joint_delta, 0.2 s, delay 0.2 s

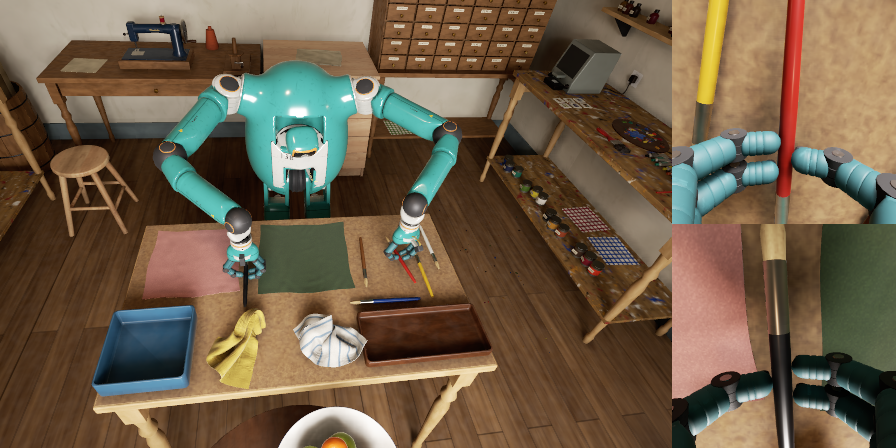R joints 75 47 -73 79 82 -79 -43, 524 -189 23, 0 1 -100, -1 100 1, 13, tips 0 -17 129, 12 14 130, -12 14 131. L joints 70 66 -75 90 -94 73 -36, 484 310 23, 1 -1 -100, 24 -97 2, 8, tips 0 14 129, 12 -11 130, -12 -11 130. Torso joints 487. Base. Camera 1316 -81 1000, -71 14 -69, 13 99 7

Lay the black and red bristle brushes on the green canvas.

R519490487512509498428487t500502499i500498499m500498499 L506498503502501508556492t500497499i500501499m500501500 B500500500
